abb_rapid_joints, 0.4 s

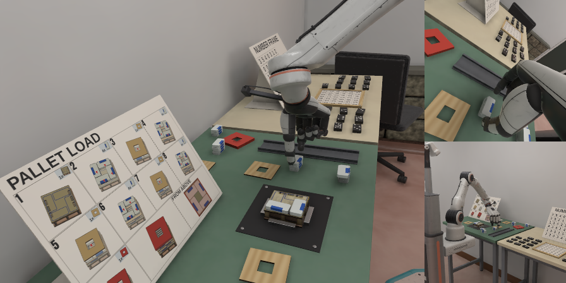R joints -19 28 102 -59 86 108, 578 46 53, 0 1 -100, -12 -99 -1, 40, tips 21 24 177, 22 110 178, 9 62 106, -14 58 93, -31 55 85. Torso joints 479. Base. Camera 419 872 483, 41 -81 -42, -90 -42 -9
MoveAbsJ [-19.1,27.5,101.7,-58.9,85.5,108.1], vmax, fine, tool0;
g_MoveTo 40.2;
Set_thumb [21.5,24.5,176.8];
Set_index [21.7,110.2,178.3];
Set_middle [8.5,61.7,105.8];
Set_ring [-13.9,57.5,93.5];
Set_little [-30.5,55.3,84.8];
Set_torso [479.0];
Set_base [0.0,0.0,0.0];

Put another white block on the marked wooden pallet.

MoveAbsJ [-19.3,28.8,101.9,-59.0,84.5,110.2], vmax, fine, tool0;
g_MoveTo 30.8;
Set_thumb [21.4,30.5,176.8];
Set_index [21.8,102.1,178.4];
Set_middle [8.3,61.9,105.3];
Set_little [-30.3,55.4,85.0];
Set_base [0.1,0.1,0.0];
